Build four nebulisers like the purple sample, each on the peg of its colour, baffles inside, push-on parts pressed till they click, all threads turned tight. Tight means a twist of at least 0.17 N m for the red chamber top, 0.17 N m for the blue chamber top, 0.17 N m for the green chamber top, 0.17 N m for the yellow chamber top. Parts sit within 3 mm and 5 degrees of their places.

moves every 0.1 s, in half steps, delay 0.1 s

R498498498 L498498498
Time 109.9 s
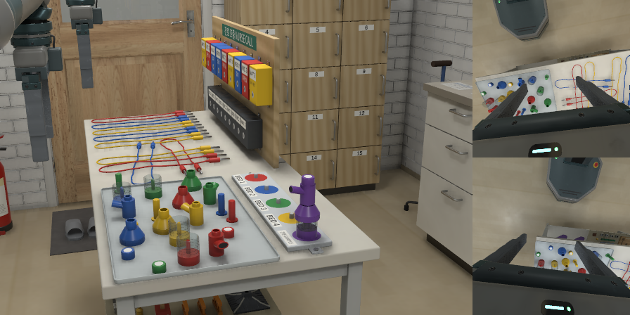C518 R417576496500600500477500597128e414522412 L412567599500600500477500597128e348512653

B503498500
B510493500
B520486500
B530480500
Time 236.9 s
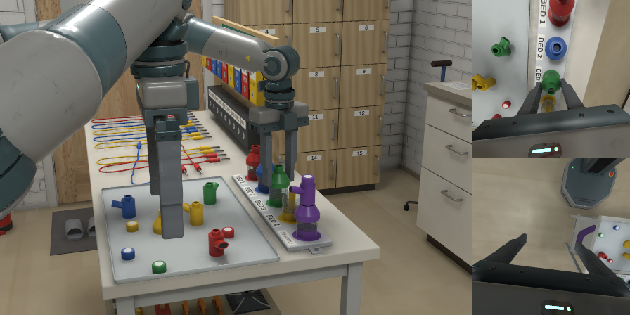C518 R477575424500600500477500597128e448531348 L523620568500600501589500545049e445535599

L496504500498630500500
L496504500500634500500
L496504500500634500500
L496504500500634500500
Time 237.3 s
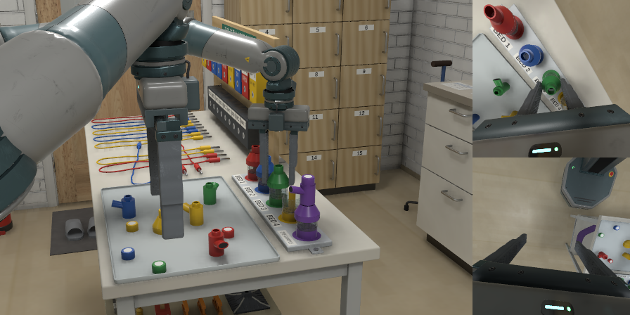C518 R477575424500600500477500597128e448532348 L523620568500600501595500469049e445537600

L496504500500634502500
L496504500500634500500
L496504500500634500500e505510495
L496504500500634500500
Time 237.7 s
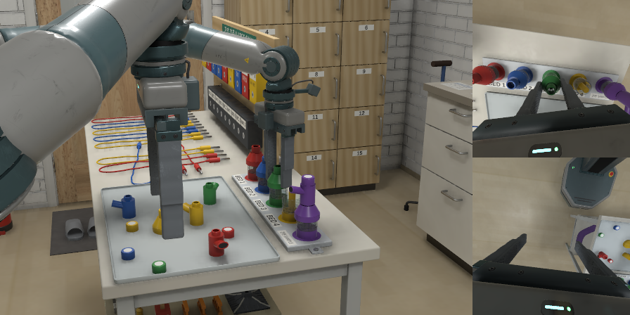C518 R477575424500600500477500597128e448532348 L523620568501600500542500409049e445539601

L496504500500634502500
L496504500500634500500
L496504500500634500500
L496504500500634500500
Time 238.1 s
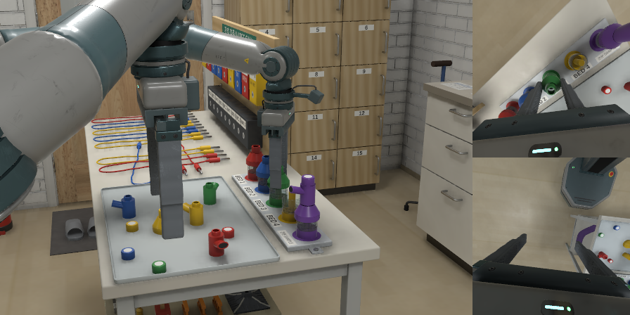C518 R477575424500600500477500597128e448532348 L523620568501600500463500407049e444540601

L496502500500634500500
L496502500500634500500
L496502500500634500500
L496502500500634500500
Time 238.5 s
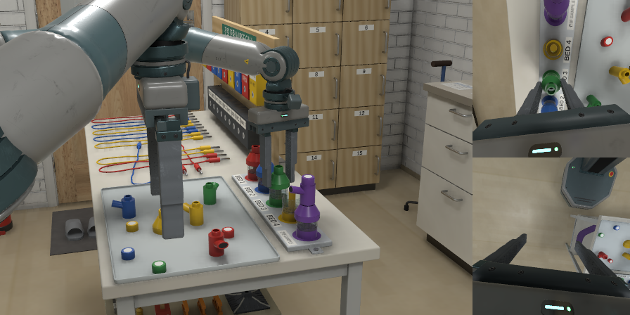C518 R477575424500600500477500597128e448532348 L523620568500600500407500464049e444542602

L496502500500636500500e503504494
L496502500500636500500
L496502500500634500500
L498502500500634500500
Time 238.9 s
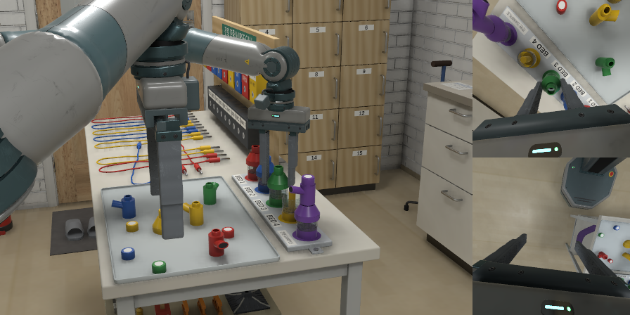C518 R477575424500600500477500597128e448532348 L523620568500600500410500544049e444543602

L496502500500634500500
L496502500500634500500
L496502500500634500500
L496502500500626500500
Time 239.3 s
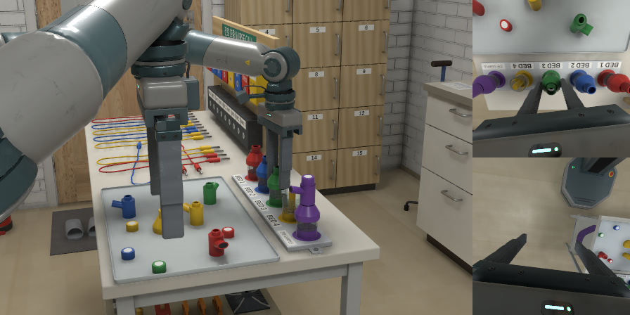C518 R477575424500600500477500597128e448532348 L523621568499600500471500596049e445544601

L496500500500590500500
hold
hold
hold
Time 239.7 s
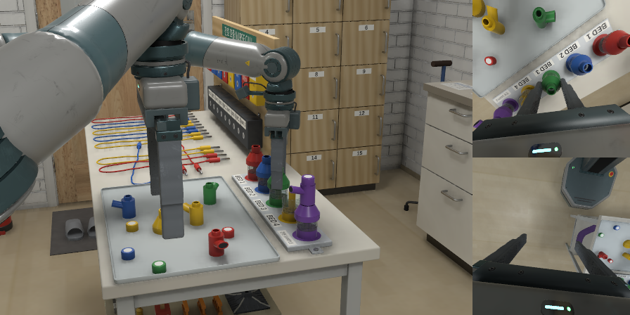C518 R477575424500600500477500597128e448532348 L523621568500600500519500598049e445545601

hold
L498500500498500500510
hold
hold
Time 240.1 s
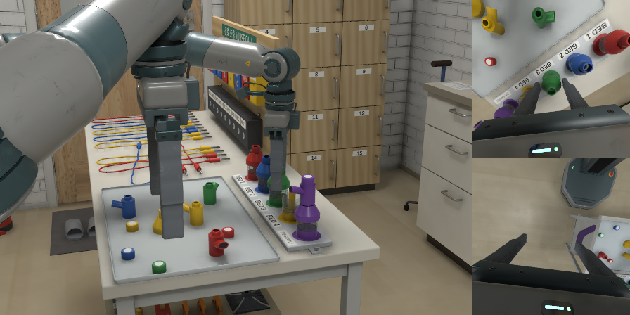C518 R477575424500600500477500597128e448532348 L522621568499600500520500598059e445545601

hold
L496498502500486500500
L496498502500458500500
L496498502500424500500
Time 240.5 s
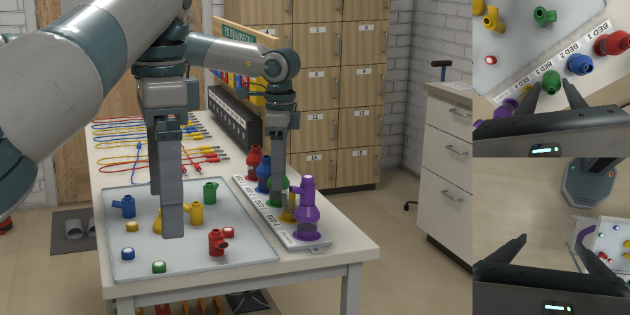C518 R477575424500600500477500597128e448532348 L522621568499600500511501599059e445545602

L498498500500398500500e503492494
L498498500500384500500
L498498500500378500500
L498498500500378500500
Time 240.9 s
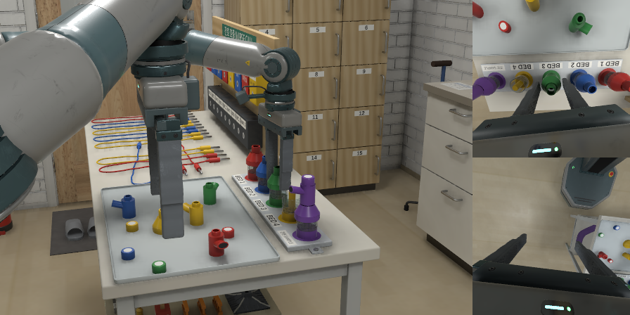C518 R477575424500600500477500597128e448532348 L523621568499600499447500585059e445544601

L498498500500376500500
L498498502500376500500
L496498502500376500500
L496498502500376500500
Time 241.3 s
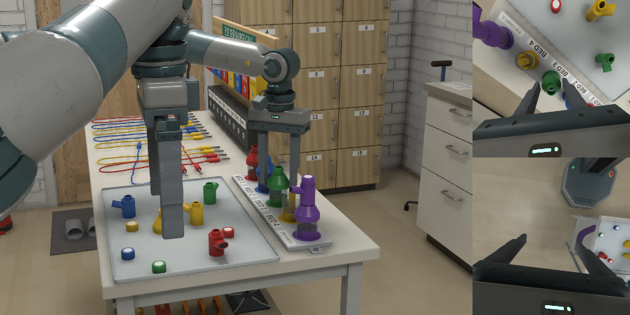C518 R477575424500600500477500597128e448532348 L523621568500600499406500533059e445543601

L498498500500376500500
L498498500500376500500
L498498500500378500500
L496498500502378500500e501490494
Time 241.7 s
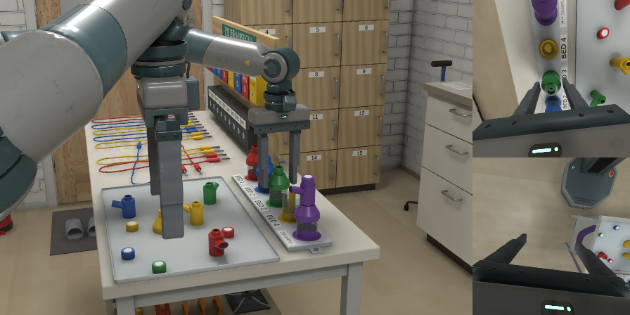C518 R477575424500600500477500597128e448532348 L523621568500600500409500458059e445543601

L496498500502376500500
L498498500500376498500
L498498502500376498500
L498498502500376500500
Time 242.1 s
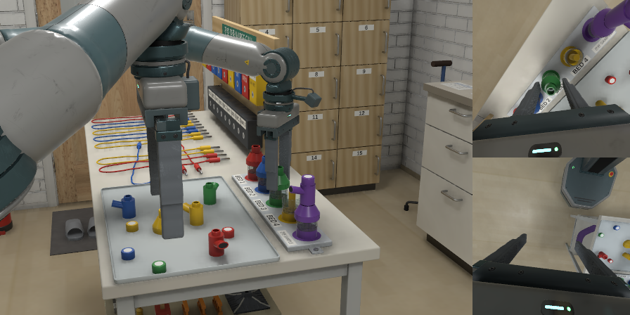C518 R477575424500600500477500597128e448531348 L523621568500600500472500404059e445541601

L498498502500376500500
L498498500500386500500
L496498500500406500500
L496498500500434500500
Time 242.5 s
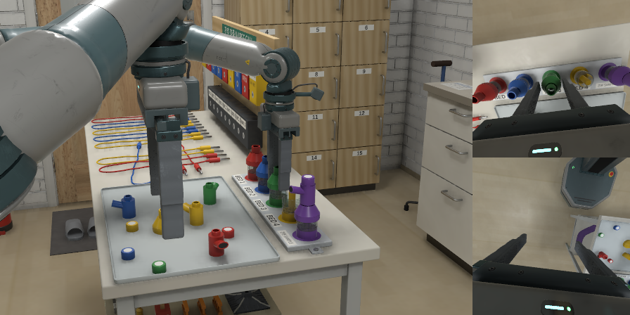C518 R477575424500600500477500597128e448531348 L523621568500600500535500406059e445540601

hold
hold
L498498500500498500500
hold
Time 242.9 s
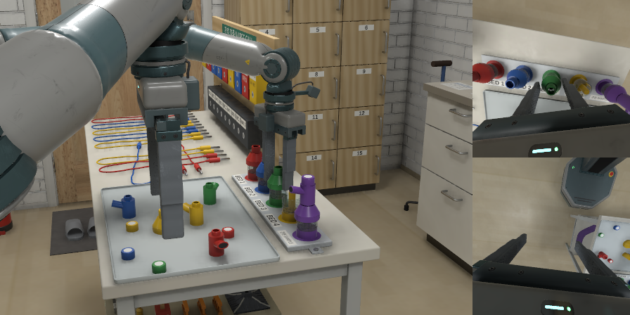C518 R477575424500600500477500597128e448531348 L523621568500600501554501416059e445540601

L498498500500500498460
L496498502500500498460
L496498502500500500460
L498498502500500500490
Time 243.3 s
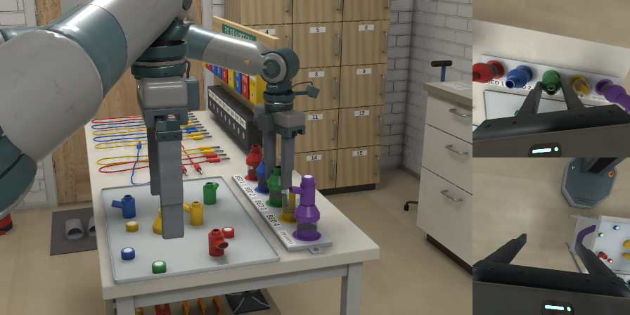C518 R477575424500600500477500597128e448531348 L523621568500600500554500416049e445540601

L498498500500516500490
L498498500500544500490e503502494
L498498500500576500500
L498498500500602500500
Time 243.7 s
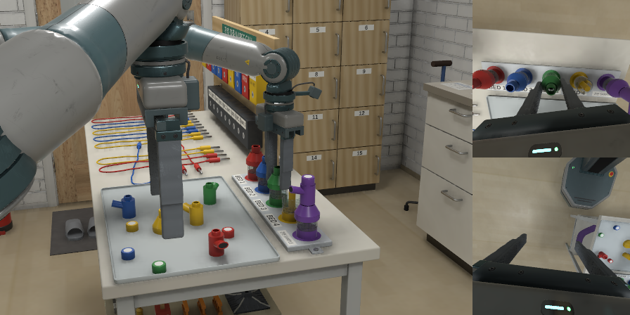C518 R477575424500600500477500597128e448531348 L523621568500600501534501406048e445540601

L498498500500616500500
L498498500500624500500
L498498500500626500500
L498498500500626500500
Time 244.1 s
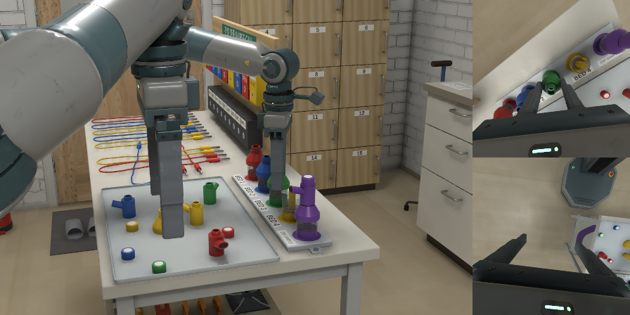C518 R477575424500600500477500597128e448531348 L523621568500600501462501408048e445541601

L498498500500626500500
L498498500500626500500
L498498500500626500500
L498498500500626500500e503502494
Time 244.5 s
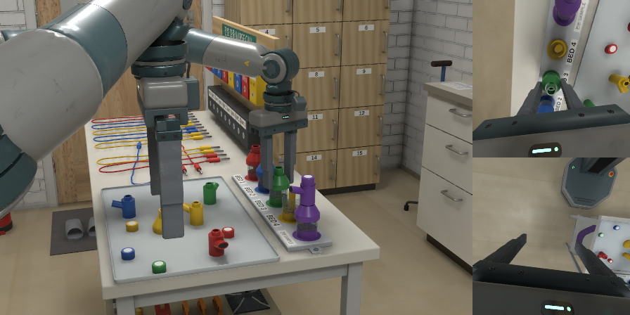C518 R477575424500600500477500597128e448531348 L523621568500600500412500452048e444542602

L498498500500626500500
L498498500500626500500
L496498500500626500500
L496498500500626500500
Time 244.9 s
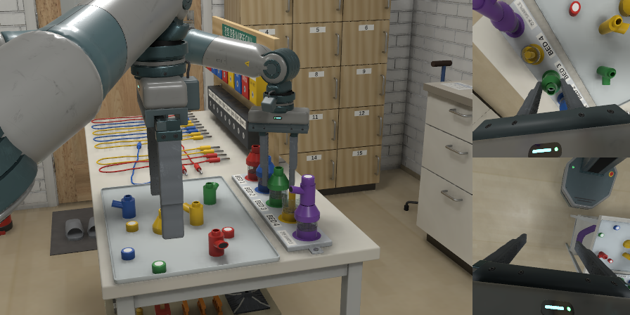C518 R477575424500600500477500597128e448532348 L523621568500600500404500528048e445543601

L496498500500626500500
L496498500500626500500
L496498500500618500500
L496498500500602500500
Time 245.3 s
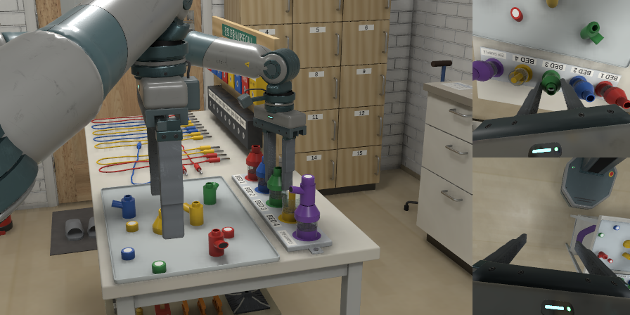C518 R477575424500600500477500597128e448532348 L523622568500600500459500591048e444544602

L496498500500582500500
L496498500500564500500
L496496500500544500500
L496496500498524500500
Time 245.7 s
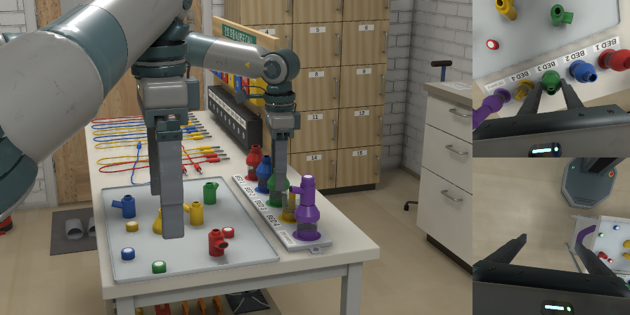C518 R477575424500600500477500597128e448532348 L523622568500600500498500600048e445545602

L496496500498510500500
hold
hold
L496496500498502500511
hold
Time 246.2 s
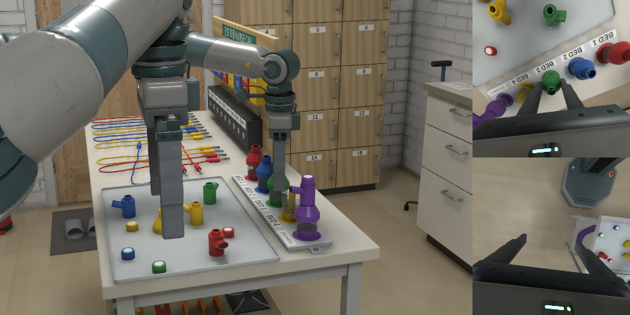C518 R477575424500600500477500597128e448532348 L523622568500600500504500600049e445545602

hold
hold
hold
L498488500
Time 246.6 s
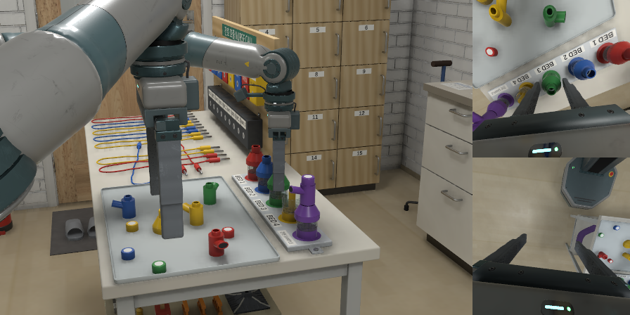C518 R477575424500600500477500597128e448532348 L523621568500600500505500600060e444545602

L496472500
L496444500
L496424500500498500500
L492422499500490500500
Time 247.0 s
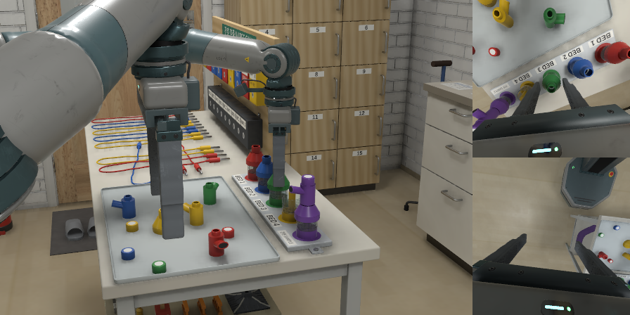C518 R477575424500600500477500597128e448532348 L522617568500600500505500600060e444543602

L481434494500478500505e496462502
L462460485500452500500e488470516
L445480477500428500500e483478524
L430494468500410500500e478486531
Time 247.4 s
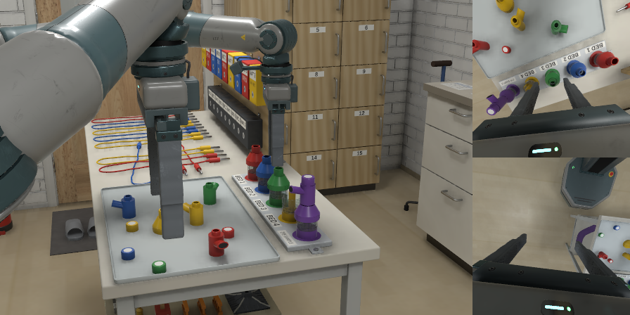C518 R477575424500600500477500597128e448531348 L520605566500600500491500600065e443536604

L425498465498400500500e478490531
L423504463498396500500e477490529
L421508463498394500500e477488527
L421512463498392502500
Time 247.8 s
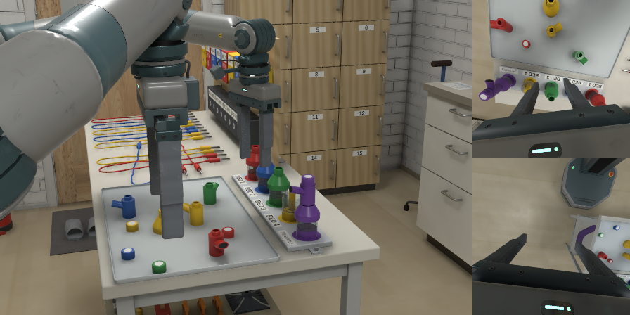C518 R477575424500600500477500597128e448532348 L506605559501600500432500573065e437532611

L421514463498392502500
L421514463498392500500
L421514463498394500500
L421512463498394500500
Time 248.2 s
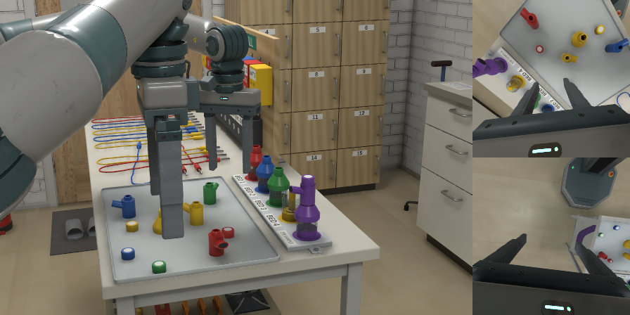C518 R477575424500600500477500597128e448532348 L494608553501600500403501523065e434531614

L421512463498394500500e493488505
L421512463498394500500
L421514465498394502500
L421514465498392502500
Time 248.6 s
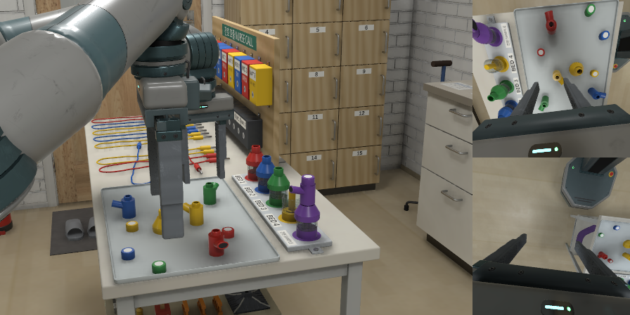C518 R477575424500600500477500597128e448532348 L480610547501600500409501459065e432529616

L423514465500394502500
L427512467500402500500e507490489
L438512471500416500500
L455512481498442500500
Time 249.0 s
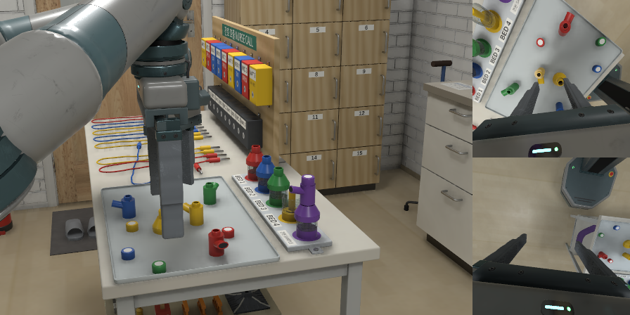C518 R477575424500600500477500597128e448531348 L465613540501600501457501410065e432527615

L472514489498464502500
L487516496
L494516499
hold
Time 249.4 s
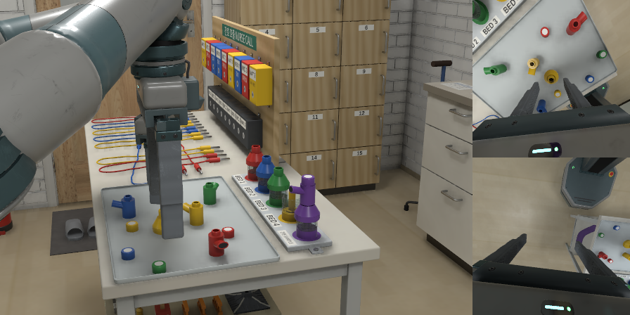C518 R477575424500600500477500597128e448531348 L461616538500600500478500403065e433528615

hold
hold
L498506502500500498500
L498518502
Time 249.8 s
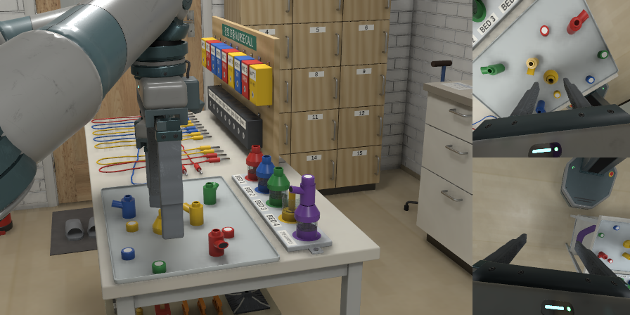C518 R477575424500600500477500597128e448531348 L461617538500600500478500402065e433529615

L498536502500498500500
L498550502500498500500
L498560502
L498560500e511536493
